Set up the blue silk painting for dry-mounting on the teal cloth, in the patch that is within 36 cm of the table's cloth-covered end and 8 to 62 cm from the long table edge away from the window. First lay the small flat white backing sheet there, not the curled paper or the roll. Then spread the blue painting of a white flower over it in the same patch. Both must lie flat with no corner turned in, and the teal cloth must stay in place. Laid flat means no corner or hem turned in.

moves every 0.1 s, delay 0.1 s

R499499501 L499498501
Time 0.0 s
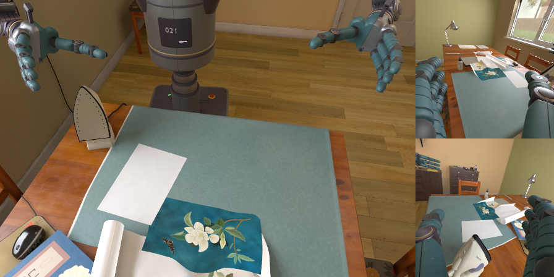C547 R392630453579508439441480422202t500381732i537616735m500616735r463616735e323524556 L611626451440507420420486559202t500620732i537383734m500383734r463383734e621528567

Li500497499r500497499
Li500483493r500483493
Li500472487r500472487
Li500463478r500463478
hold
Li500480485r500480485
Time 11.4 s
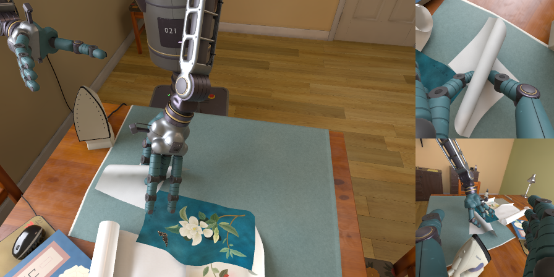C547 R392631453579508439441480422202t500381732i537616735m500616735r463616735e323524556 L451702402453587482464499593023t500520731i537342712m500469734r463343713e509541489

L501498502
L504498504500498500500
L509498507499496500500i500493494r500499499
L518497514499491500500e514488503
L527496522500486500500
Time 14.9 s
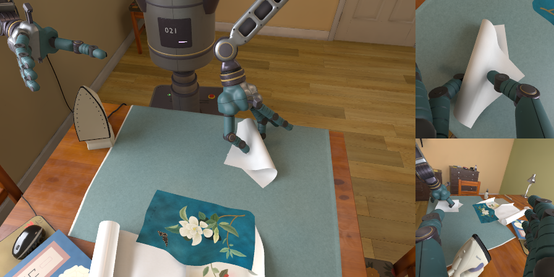C547 R392631453579508439441480422202t500381732i537616735m500616735r463616735e323524556 L539705435527587458414502449023t500520731i537341711m500469734r463340710e588553511

L500498501
hold
L499498501
hold
hold
hold
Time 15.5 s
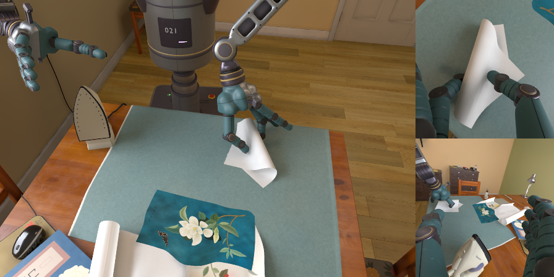C547 R392631453579508439441480422202t500381732i537616735m500616735r463616735e323524556 L539705435527587458414502449023t500520731i537341711m500469734r463340710e588553510

L505499501
L511498502
L519498504
L525498505
L529499506
L530499506e515497514
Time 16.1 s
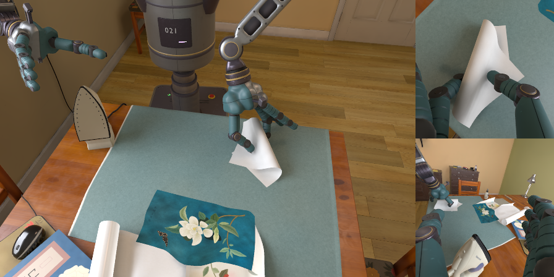C547 R392631453579508439441480422202t500381732i537616735m500616735r463616735e323524556 L544705436527587458414502449023t500520731i537341711m500469734r463340710e591551513

L530498505e516498515
L529498505
L528498505
L527498505
L522498504
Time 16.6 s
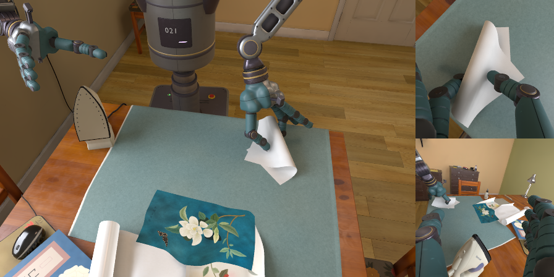C547 R392630453579508439441480422202t500381732i537616735m500616735r463616735e323524556 L560705439527587458414502449023t500520731i537341711m500469734r463340710e598548521

L515498504
hold
hold
hold
hold
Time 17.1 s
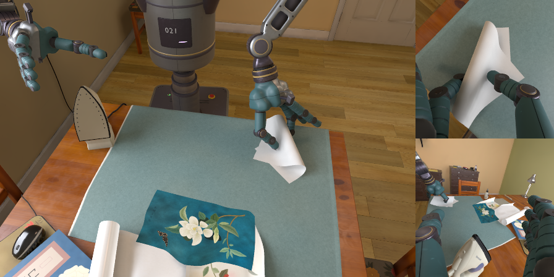C547 R392630453579508439441480422202t500381732i537616735m500616735r463616735e323524556 L567704440526587458414502449023t500520731i537341711m500469734r463340710e601546524

Lt500503500i500496496m500498500r500499499
L500499500499502500500t500515501i500495496m500491500r500498498
L500498500499504500500t500528501i500494495m500483501r500496497
L500498500500505500500t500529500m500483500r500496497
L498498500500506500500i500498498
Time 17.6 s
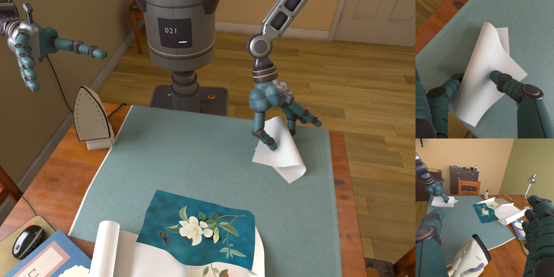C547 R392631453579508439441480422202t500381732i537616735m500616735r463616735e323524556 L566705440526587457413502451043t500532732i537337708m500461734r463338708e602546525

L497499500500508500500
L497499500500508500500i500498498m500498500
L498497499500508500500t500502500e504500504
L498498499500508501500
L499498499500508501500
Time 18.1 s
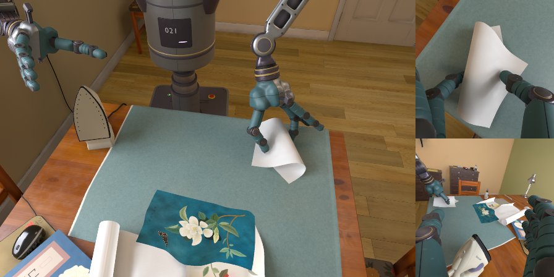C547 R392630453579508439441480422202t500381732i537616735m500616735r463616735e323524556 L565704439520587454407502463075t500553732i537338709m500450734r463336707e603545526

L499499500500508500500
L498498499500508500500
L498498499500507500500
L499497500500506500500
L499498500500505501500
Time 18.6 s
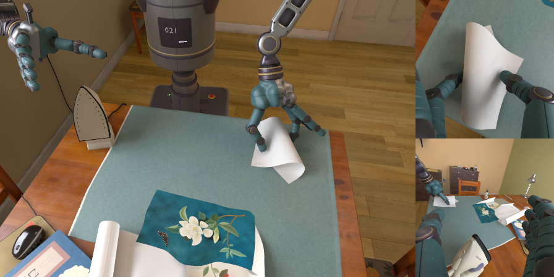C547 R392631453579508439441480422202t500381732i537616735m500616735r463616735e323524556 L564704438514587452403502476075t500553732i537338709m500450734r463336707e604543528

hold
hold
L499498501
hold
hold
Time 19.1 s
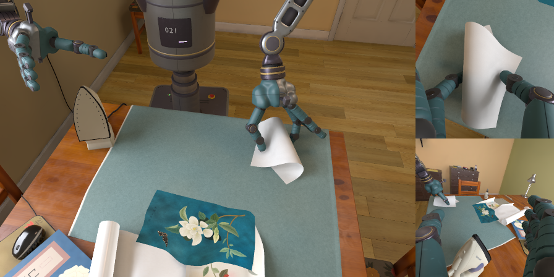C547 R392630453579508439441480422202t500381732i537616735m500616735r463616735e323524556 L564704438511587452402501481075t500553732i537338709m500450734r463336707e604542529

hold
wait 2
L498496500500501499500t500506500m500494500
L494493498500502499500t500512500m500489500
L490490496500503499500t500516500m500484500
L487490496500503499500t500514500m500487500
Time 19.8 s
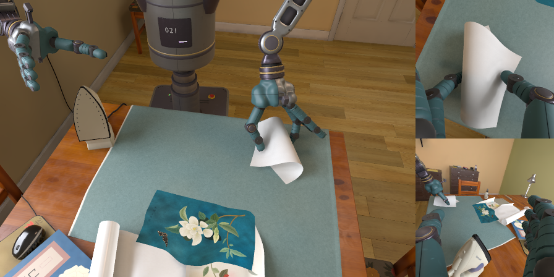C547 R392630453579508439441480422202t500381732i537616735m500616735r463616735e323524556 L562703437511587451402502482084t500557732i537338709m500445734r463336707e603541529

L482492496500503498500
L478494495
L473497495500501499500
L472499495500500499500m500499500e485509482
L471500496e487511483
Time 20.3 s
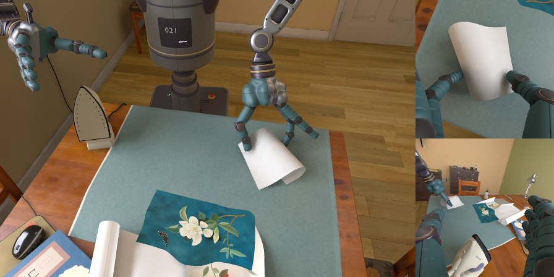C547 R392631453579508439441480422202t500381732i537616735m500616735r463616735e323524556 L553700434511587451401504486110t500571732i537338709m500432734r463336707e598539523

L473500497e488510485
L479499497e490507488
L484499499500501500500e492506491
L492498500
hold
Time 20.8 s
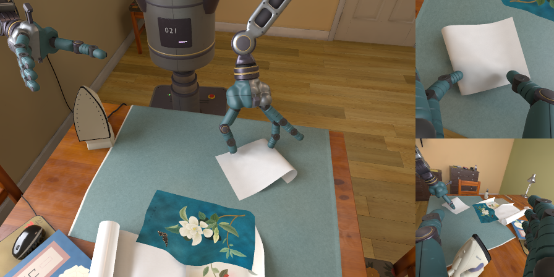C547 R392631453579508439441480422202t500381732i537616735m500616735r463616735e323524556 L541701432512586451401505486111t500571732i537338709m500432734r463336707e592543517

hold
R501498501
hold
hold
hold
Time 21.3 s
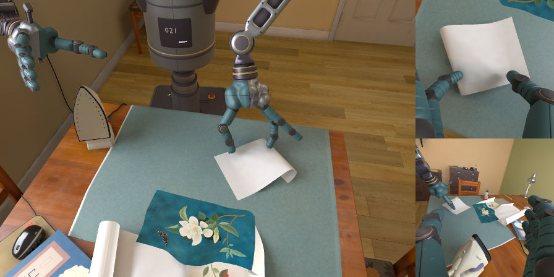C547 R392630453579508439441480422202t500381732i537616735m500616735r463616735e323524556 L540701433511587451401505486111t500571732i537338709m500432734r463336707e592543517

hold
L498500500501498496500
L496501498501496492500
L492501496502494490500
R500499501 L493502495502493489500
L493501495502494491500
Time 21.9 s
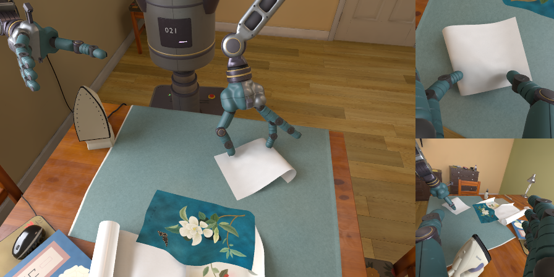C547 R392631452579508439441480422202t500381732i537616735m500616735r463616735e323524556 L539702432521586453403513482111t500571732i537338709m500432734r463336707e585544511

L495501497501496493500
L499500499501498496500
L500500501
R501498501 L501500501
hold
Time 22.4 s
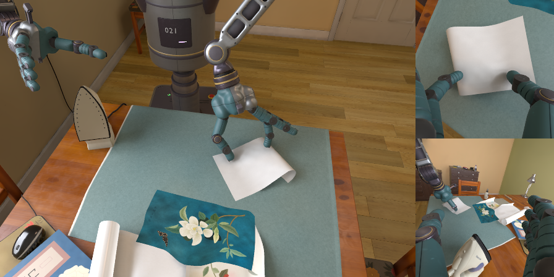C547 R392631453579508439441480422202t500381732i537616735m500616735r463616735e323524556 L537702430532584457406524476111t500571732i537338709m500432734r463336707e576547504

Lt500501500
hold
L500499501500500499500
hold
Lt500502500
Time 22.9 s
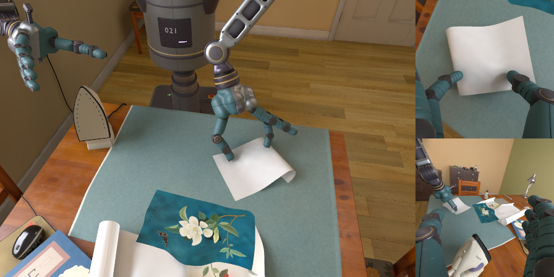C547 R392631453579508439441480422202t500381732i537616735m500616735r463616735e323524556 L537703430532584457406524476111t500571732i537338709m500432734r463336707e576547504

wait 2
L501499501
L501498501500501500500
L500498503500503500500
L500498505500506500500t500502500
L501499507500510500500t500501500
L502499508500513500500
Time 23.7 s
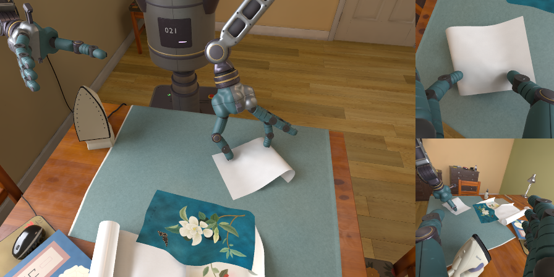C547 R392631453579508439441480422202t500381732i537616735m500616735r463616735e323524556 L537702431531584455405524480112t500572732i537338709m500432734r463336707e576546504

L502498509500513500500
L501499508500510500500e512499508
L501499505500506500500
L501499502t500500501
hold
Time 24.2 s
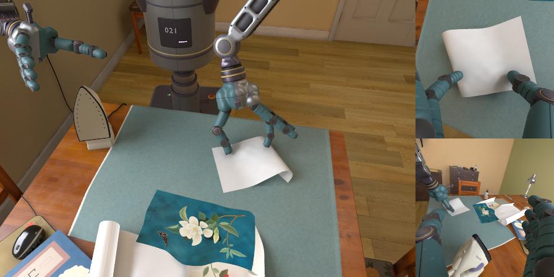C547 R392631453579508439441480422202t500381732i537616735m500616735r463616735e323524556 L537702434522584450403524498112t500572732i537338709m500432734r463336707e582544509

R500498501 Lt500499500
hold
hold
R501498501
L499499502500501500500
L497498503500503500500
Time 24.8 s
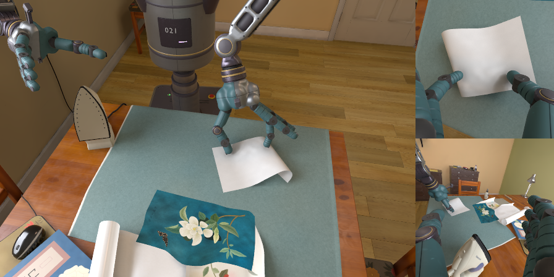C547 R392630453579508439441480422202t500381732i537616735m500616735r463616735e323524556 L537702434522584450403524498111t500571732i537338709m500432734r463336707e582544509

L495498506500506500500
L493499508500508500500
L491499510500510500500
L489499510500512500500
L487499511500513500500
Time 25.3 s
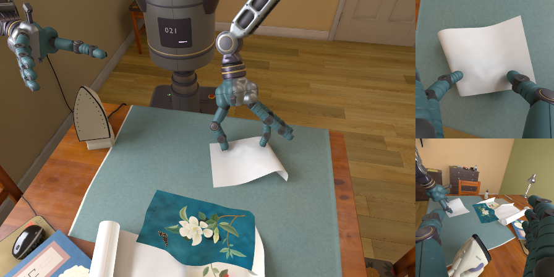C547 R392630453579508439441480422202t500381732i537616735m500616735r463616735e323524556 L533702437515584448404524511111t500571732i537338709m500432734r463336707e584542510

L487498511500512500500
L487499511500511500500t500501500
L489499509500511500500
L490499508500510501500
L492499508501507501500
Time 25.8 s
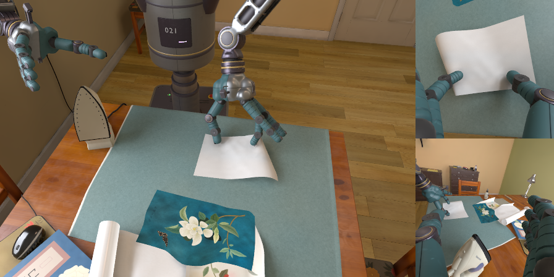C547 R392630452579508439441480422202t500381732i537616735m500616735r463616735e323524556 L526702442504584446408525531111t500571732i537338709m500432734r463336707e585541512

L495499505500504500500
L498498502500502500500
hold
L501499501
hold
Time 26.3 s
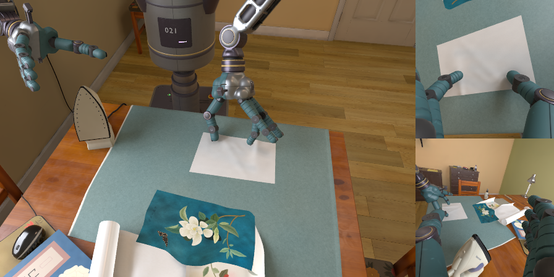C547 R392630453579508439441480422202t500381732i537616735m500616735r463616735e323524556 L524702443501584446410524536111t500571732i537338709m500432734r463336707e586540513

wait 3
L501499501
hold
hold
L501495500t500494500i500498498m500506500
L500489499t500489500m500511500e500494502
L500480497t500488500m500512500
L499473494t500488500i500497497m500512500
L495471485499500502500t500488500m500512500
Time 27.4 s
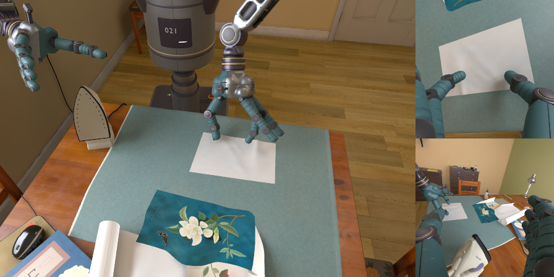C547 R392631452579508439441480422202t500381732i537616735m500616735r463616735e323524556 L524699443501584446410524536094t500563732i537339710m500441734r463336707e587537514

L491474475497500504500t500488500m500512500
L488481467496499505500t500488500m500512500
L486486463496499506500t500488500m500512500
L485490461495499507500t500488500m500512500e501514494
L485492461495499507500t500488500m500510500e504520494
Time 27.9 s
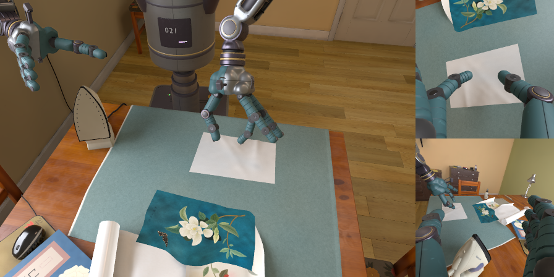C547 R392630453579508439441480422202t500381732i537616735m500616735r463616735e323524556 L519688429496582443408519534060t500546732i537340711m500458734r463336707e584531515

L485494461495499507500t500497499m500504499r500501501
L484495460495499507500t500499500m500501500r500500499
L484497458496499506500t500499500m500501500r500500499
L484499458497499506500t500495499i500497497m500506499r500501501
L484503458500499505500t500498500i500496496m500501500r500496496
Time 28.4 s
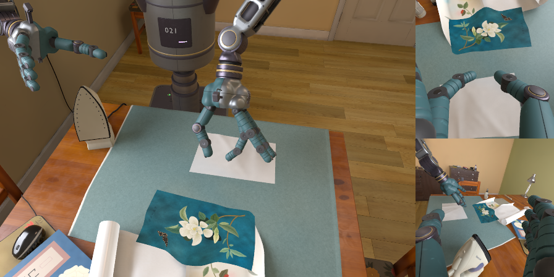C547 R392630453579508439441480422202t500381732i537616735m500616735r463616735e323524556 L510686408488577438406511531043t500538732i537340711m500466734r463340710e582538510

L485507459502498504500m500501500
L486509465505498503500t500496499i500497497m500505499r500498498e460504476
L489511472506498501500t500500501i500494495m500500501r500495496
L491509476506498500500t500497499i500496496m500505499r500497497
L493507482505499499500t500500501i500494494m500497501r500494495
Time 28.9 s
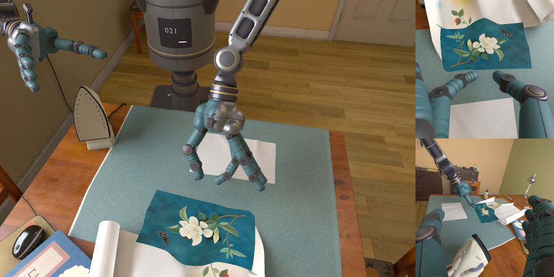C547 R392631452579508439441480422202t500381732i537616735m500616735r463616735e323524556 L503690389484580443404502529034t500534731i537342712m500472734r463341711e565540500

L496504487504499499500i500494495r500497497
L498503491503499499500i500494494e458495489
L498502490503498498500i500494494e469502491
L498503490503499498500i500495495e481510492
L497503491503499499500
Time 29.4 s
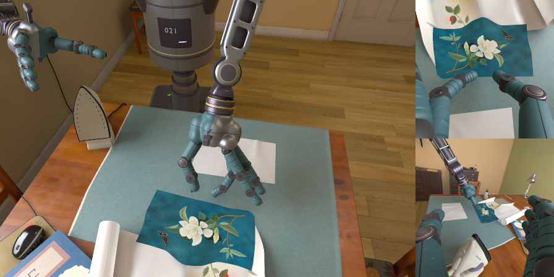C547 R392630453579508439441480422202t500381732i537616735m500616735r463616735e323524556 L500694381484584449404499528037t500534732i537341711m500469734r463336707e544536493

L497504493503499500500i500494494
L500501495i500494494
L500500499i500494494
Li500494494
hold
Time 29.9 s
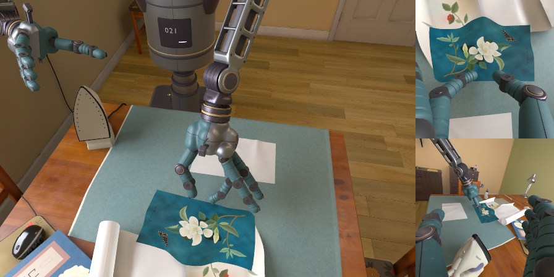C547 R392630452579508439441480422202t500381732i537616735m500616735r463616735e323524556 L498696378486587453404499527037t500534732i537341711m500469734r463336706e546543492

L501498501
hold
L500500501
L500505501
L499512501
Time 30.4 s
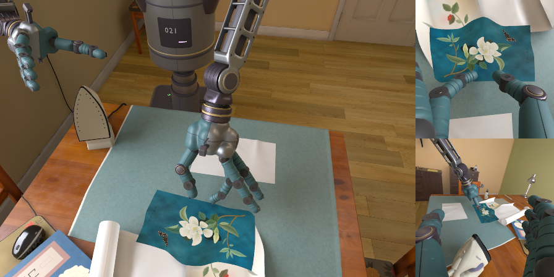C547 R392630453579508439441480422202t500381732i537616735m500616735r463616735e323524556 L498696378485587452404499527037t500534732i537341711m500469734r463336706e545543492

L500521500
L500526499500501500500
L501523500
L501514501499500500500
L500504501
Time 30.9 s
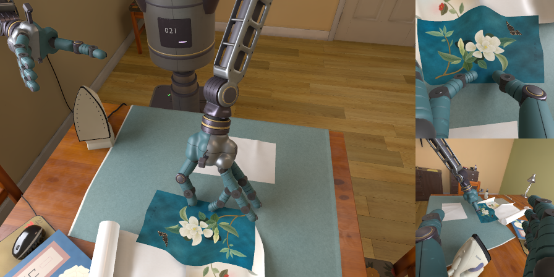C547 R392631452579508439441480422202t500381732i537616735m500616735r463616735e323524556 L498707377485587453404498528036t500534732i537341712m500469734r463336706e545552490

Li500494494
hold
hold
L501503502t500496500i500494495m500503500
L501502502t500495500m500504500
hold
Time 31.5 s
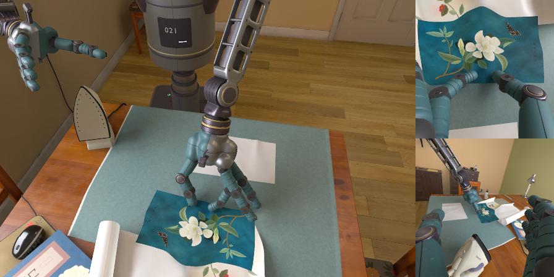C547 R392630453579508439441480422202t500381732i537616735m500616735r463616735e323524556 L498707377485586452404499528036t500534732i537342712m500469734r463336706e543551489

Lt500495500m500504500
Lt500495500m500504500
Lm500504500
Lt500495500m500504500
Lt500495500m500504500
